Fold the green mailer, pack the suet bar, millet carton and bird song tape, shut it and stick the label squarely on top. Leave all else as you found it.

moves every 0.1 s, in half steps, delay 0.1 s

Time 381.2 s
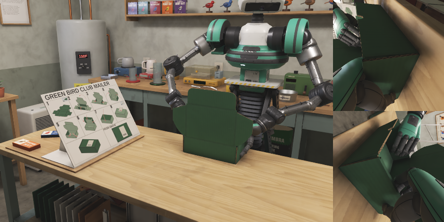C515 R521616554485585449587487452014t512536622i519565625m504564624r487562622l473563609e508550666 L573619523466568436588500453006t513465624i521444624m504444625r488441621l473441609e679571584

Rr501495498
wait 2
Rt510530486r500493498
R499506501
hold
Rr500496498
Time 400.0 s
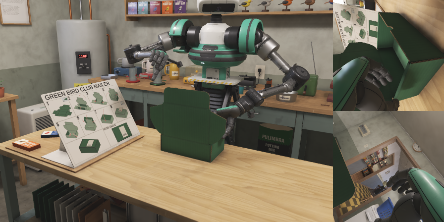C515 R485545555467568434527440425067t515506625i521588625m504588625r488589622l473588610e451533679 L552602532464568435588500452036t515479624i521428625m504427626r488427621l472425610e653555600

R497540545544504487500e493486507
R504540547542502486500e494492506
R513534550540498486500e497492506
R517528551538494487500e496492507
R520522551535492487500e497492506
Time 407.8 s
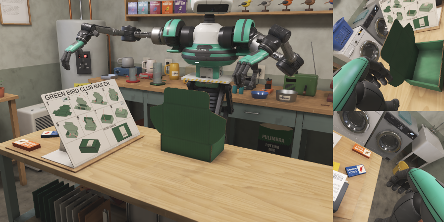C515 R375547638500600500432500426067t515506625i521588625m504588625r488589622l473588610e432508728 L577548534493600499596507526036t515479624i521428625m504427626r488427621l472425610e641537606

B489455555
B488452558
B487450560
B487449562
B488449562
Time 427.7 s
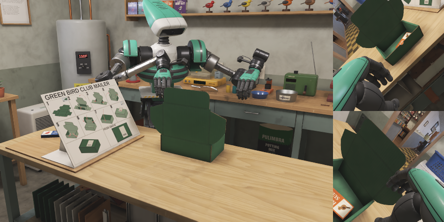C515 R494567573505594467499467405064t515507625i521586625m504586626r488587622l474586610e415564630 L593575598495600495567507574036t515479624i521428625m504427626r488427621l472425610e610570688

R411426544479474504500
R405428535482474507500l499502499e383464561
R401432528483474508500e381454576
R395436520486474511500l499502499e384446593
R391442515489472511500e391436614
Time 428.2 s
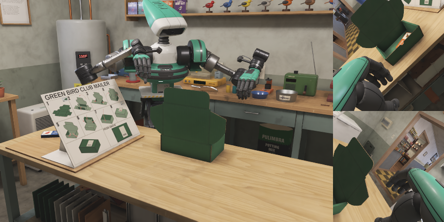C515 R469549581508588453523453415064t515507625i521586625m504586626r488587622l474584611e385555647 L593575598495600495567507574036t515479624i521428625m504427626r488427621l472425610e610570688

R390448514492472511500e398412638
R388456515493474513500e415388658
R388466515496474513500e445376668
R390474517499474513500e476382663
R381480517500478511500e498418637
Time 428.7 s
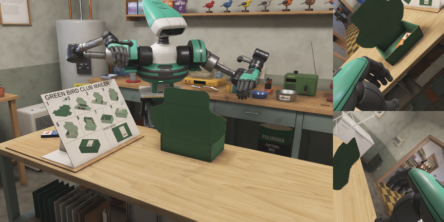C515 R441538585510586450548452427064t515507625i521586625m504586626r487587622l474583611e367528687 L593575598495600495567507574036t515479624i521428625m504427626r488427621l472425610e610570688

R378488517503478511500e504468598
R376492517503476511500e501508564
R377498518504474513500e499524538
R380504518506474514500e497526517
R387510517508474514500
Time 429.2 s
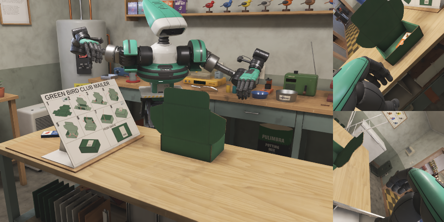C515 R408536590510588454567460438064t515507625i521586625m504586626r487587622l474583611e368527704 L593575598495600495567507574036t515479624i521428625m504427626r488427621l472425610e610570688

R400524507513474516500
R415542497518474516500
R435564483525472514500
R452580474530472516500
R469598466533474516500
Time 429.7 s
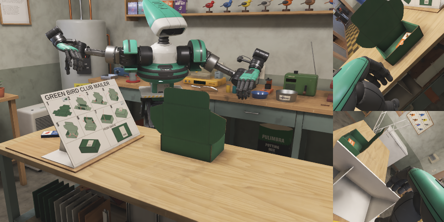C515 R387549589508595471584478451064t515507625i521586625m504586626r487587622l474583611e367531691 L593575598495600495567507574036t515479624i521428625m504427626r488427621l472425610e610570689

R482610462535476516500
R492618463533478513500
R499620467527482510500
R501622476518488507500
R503622483511492506500
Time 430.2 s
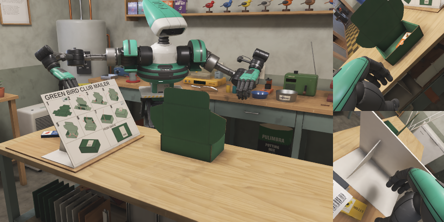C515 R385580582502600497593497463064t515507625i521586625m504586626r487587622l474583611e370540670 L593575598495600495567507574036t515479624i521428625m504427626r488427621l472425610e610570688

R506622489
R508616494501498501500
R507578499
hold
R500502500
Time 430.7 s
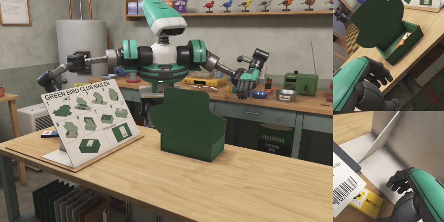C515 R386603580500600500594500465064t515507625i521586625m504586626r487587622l474583611e372546666 L593575598495600495567507574036t515479624i521428625m504427626r488427621l472425610e610570688

hold
R500498500
hold
Re500506500
Re501516501
hold
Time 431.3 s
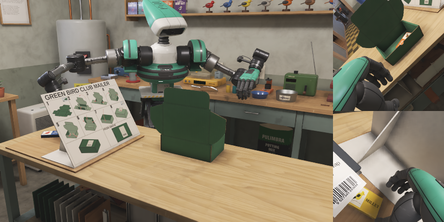C515 R386602580500600500594500465064t515507625i521586625m504586626r487587622l474583611e372547667 L593575598495600495567507574036t515479624i521428625m504427626r488427621l472425610e610570688

Re503520503
Re503524503
R499502501e504528504
Re506528500
Re508532500
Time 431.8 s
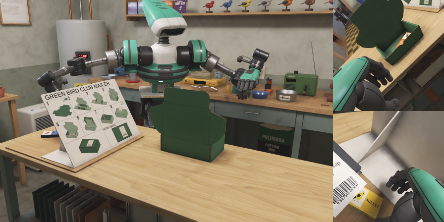C515 R386602580500600500594500465064t515507625i521586625m504586626r487587622l474583611e373553667 L593575598495600495567507574036t515479624i521428625m504427626r488427621l472425610e610570688

Re510538499
R500498500e514542497
Re517546494
Re523548492
R499500501e523544492
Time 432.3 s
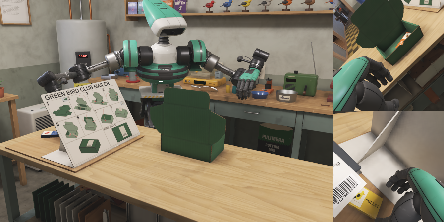C515 R386602580501600500594499466064t515507625i521586625m504586626r487587622l474583611e377564665 L593575598495600495567507574036t515479624i521428625m504427626r488427621l472425610e610570688

Re513522496
R500500500
hold
hold
R504520507
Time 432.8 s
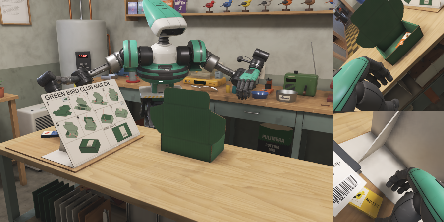C515 R386602580500600500594500466064t515507625i521586625m504586626r487587622l474583611e378567665 L593575598495600495567507574036t515479624i521428625m504427626r488427621l472425610e610570688

R510540513
R513550516500498500500
R511546514
R508542511
R506538508
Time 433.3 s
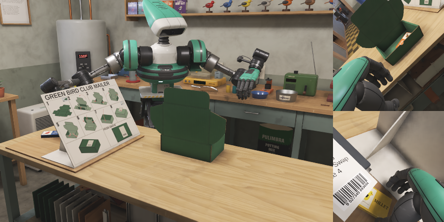C515 R388613583500600500594500467064t515507625i521586625m504586626r487587622l474583611e378571669 L593575598495600495567507574036t515479624i521428625m504427626r488427621l472425610e610570688

R504534507
R503530506
R503520503
hold
hold
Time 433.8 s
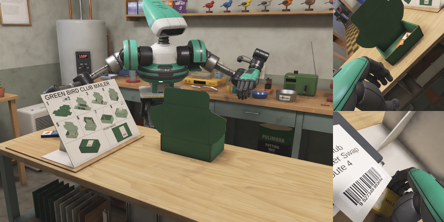C515 R389620584500600500594500466064t515507625i521586625m504586626r487587622l474583611e379574670 L593575598495600495567507574036t515479624i521428625m504427626r488427621l472425610e610570688

hold
Rt500503500i500494501m500495500r500495500l499503498
Rl499503498
Rt500503500i500495500m500495500r500495500l499503498
Rt500503500i500496500m500494500r500495500l499503498
Rt500503500i500495500m500494500r500495500l499503498
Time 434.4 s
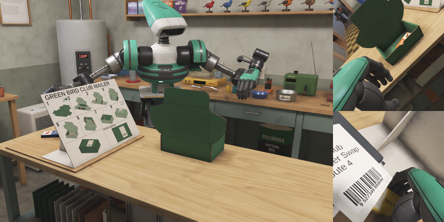C515 R389620584500600500594500467055t515510625i521580626m504580626r488581622l474582611e379574670 L593575598495600495567507574036t515479624i521428625m504427626r488427621l472425610e610570688

Rt500503500i500495500m500494500r500495500l499504498
Rt500499500i500499500m500499500r500494500l499508498
Rt500504499i500498499m500499499r500494500
Rt500510499i500496499m500499499r500499500
Rm500498499r500499499
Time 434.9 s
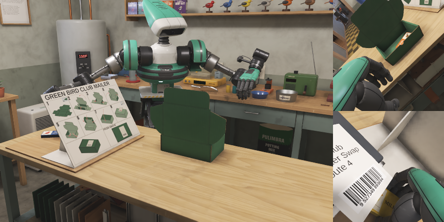C515 R389620584500600500594500467052t515510624i521577625m504577625r487575622l473590609e379574670 L593575598495600495567507574036t515479624i521428625m504427626r488427621l472425610e610570688

Rt500511499i500495499m500497499
Rm500496499
Rr500499500
Rt499509500i500495500
hold
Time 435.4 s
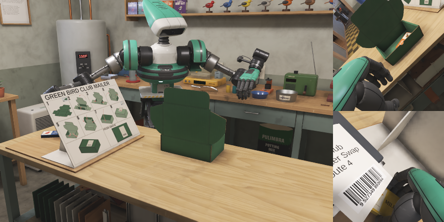C515 R389620584500600500594500467051t515511624i521577625m504576625r487576622l473590609e379574670 L593575598495600495567507574036t515479624i521428625m504427626r488427621l472425610e610570688

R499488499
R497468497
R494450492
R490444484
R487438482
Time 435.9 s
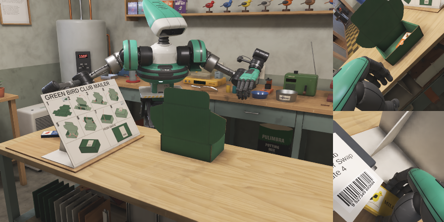C515 R388612583500600500594500467051t515511625i521576626m504576625r487576622l473590609e379571668 L593575598495600495567507574036t515479624i521428625m504427626r488427621l472425610e610570688

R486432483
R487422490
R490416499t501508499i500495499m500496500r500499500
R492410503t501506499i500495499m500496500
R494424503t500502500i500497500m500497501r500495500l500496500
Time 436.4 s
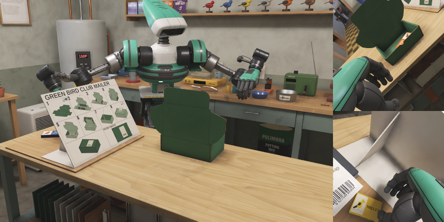C515 R385591581500600500594500467032t515523624i521569624m504571624r487574622l473590609e378564663 L593575598495600495567507574036t515479624i521428625m504427626r488427621l472425610e610570688

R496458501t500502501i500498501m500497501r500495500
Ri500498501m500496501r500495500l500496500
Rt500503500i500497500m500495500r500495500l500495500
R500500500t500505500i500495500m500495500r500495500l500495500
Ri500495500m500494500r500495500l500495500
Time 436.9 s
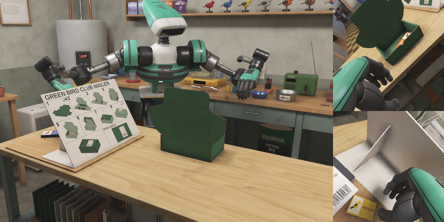C515 R384586581500600500594500466024t515526624i521565625m504565625r488566622l473582609e377562662 L593575598495600495567507574036t515479624i521428625m504427626r488427621l472425610e610570688

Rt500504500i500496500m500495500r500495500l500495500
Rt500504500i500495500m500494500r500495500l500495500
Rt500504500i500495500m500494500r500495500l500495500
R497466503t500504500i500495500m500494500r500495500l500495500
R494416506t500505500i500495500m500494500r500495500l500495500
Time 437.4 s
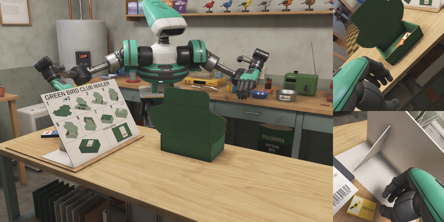C515 R384584581501600500594500467009t515532625i521557625m504555626r488558622l473574609e377561662 L593575598495600495567507574036t515479624i521428625m504427626r488427621l472425610e610570688

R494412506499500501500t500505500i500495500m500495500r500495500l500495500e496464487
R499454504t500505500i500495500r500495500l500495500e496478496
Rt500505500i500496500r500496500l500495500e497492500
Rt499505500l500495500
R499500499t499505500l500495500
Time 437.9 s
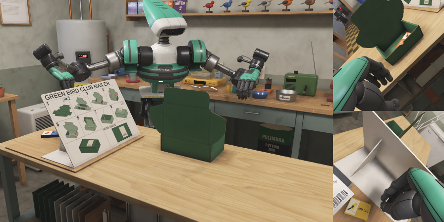C515 R383572582500600500594500467000t515539625i521551626m504550626r488551622l472566609e377556660 L593575598495600495567507574036t515479624i521428625m504427626r488427621l472425610e610570688

R500512500500498500500t499500500i500503500m500504500r500504501l500499501
R504530501500496500500t500485501i501515502m500518502r499513502l500508501
R506544503500494500500t501473500i501527501m500528501r500531501l500521501
R506548503500494500500t500470499i499527499m500527499r501526499l500520500
R504546501500494500500i499520498m500516498l501512498
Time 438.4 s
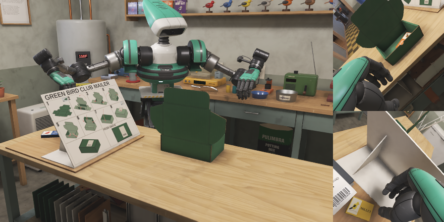C515 R384580582500600500595500470044t515517626i522576627m504577627r487578623l472584611e377559662 L593575598495600495567507574036t515479624i521428625m504427626r488427621l472425610e610570688

R504546501500494500500t500490499i499511498m500510499r500510498l501506498
R506546503500494500500
R506548503500494500500
R506548503500494500500r500501500
R504548504500494500500l499504499
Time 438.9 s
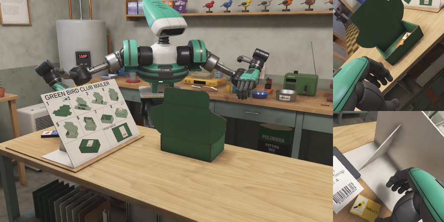C515 R386593582500600500597500475065t515507625i521587625m504586626r487587621l473586610e377563663 L593575598495600495567507574036t515479624i521428625m504427626r488427621l472425610e610570688

R504546501500492500500
R504546501500492500500
R504534501
hold
hold
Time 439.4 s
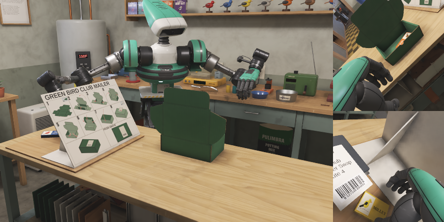C515 R386602583500600500598500480065t515507625i521587625m504586626r488587621l472590609e378566664 L593575598495600495567507574036t515479624i521428625m504427626r488427621l472425610e610570688

hold
R500502500
R500522503
R501542504
R501548504500498500500
R501546504
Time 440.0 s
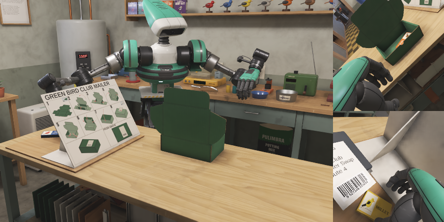C515 R387608583500600500598500480065t515507625i521587625m504586626r488587621l472590609e379569665 L593575598495600495567507574036t515479624i521428625m504427626r488427621l472425610e610570688

R501542504
R501538501
R501532501
R501530501
R501518501
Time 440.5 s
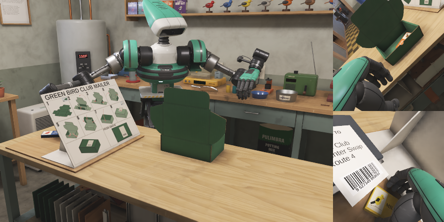C515 R387618584500600500598500481065t515507625i521587625m504586626r488587621l472590609e380572665 L593575598495600495567507574036t515479624i521428625m504427626r488427621l472425610e610570688

R500506500
hold
hold
Rt500502500i500497500m500497500r500497500l500498500
Rt500505500i500494500m500495500r500495500l500496500
Rm500495500r500495500l500496500
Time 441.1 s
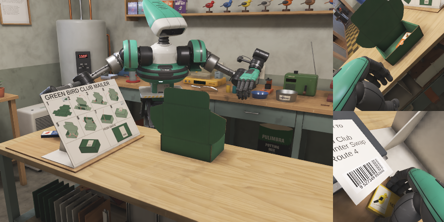C515 R387620584500600500598500481060t515509625i521584625m504584626r488585621l473587609e381572665 L593575598495600495567507574036t515479624i521428625m504427626r488427621l472425610e610570688

Rt500504500i500495500m500495500r500495500l500496500
Rt500504500i500495500m500495500r500495500l500495500
Rt500504500i500495500m500494500r500495500l500496500
Rt500501500i501500500m500499500r500494500l500495500
Rt500506499i500499500m500500499l500495500
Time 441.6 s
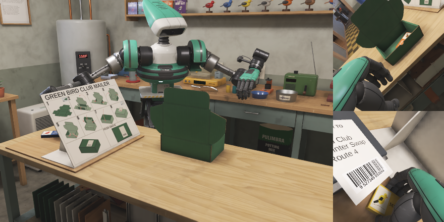C515 R387620584500600500598500481052t515511625i521578625m504578626r488577621l472580609e381572665 L593575598495600495567507574036t515479624i521428625m504427626r488427621l472425610e610570688

Rt500510499i500497500m500499499r500499500
hold
Rt499510500i500495500m500496500l500498500
Rt499509499
hold
R500496500
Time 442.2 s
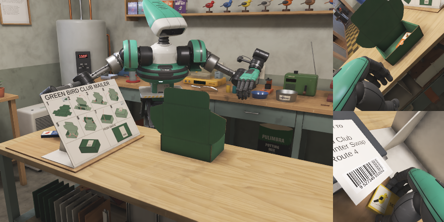C515 R387620584500600500598500481051t516513624i521578626m504578626r487578622l472575609e381572665 L593575598495600495567507574036t515479624i521428625m504427626r488427621l472425610e610570688

R500480500
R499460499
R497444497
R497438497e489474494
R497430497
